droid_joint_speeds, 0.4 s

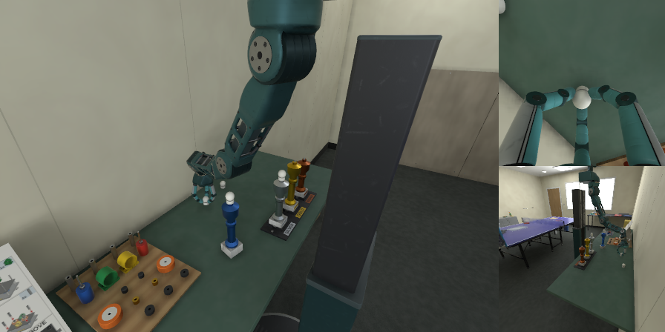R joints 19 23 53 -34 -50 -123, 507 -193 46, -1 0 -100, -50 87 1, 23, tips 0 -20 152, 17 10 151, -17 10 151. Torso joints 839. Base. Camera -135 461 697, 47 -75 -47, -85 -53 1

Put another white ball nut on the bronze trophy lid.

[0.38, -0.20, 0.74, 0.22, -0.45, -0.44, 0.94, 0.000, 0.000, 0.000, 0.000, 0.000, 0.000, 0.000, 0.000, 0.000, 0.000, 0.000, 0.000, 0.000]
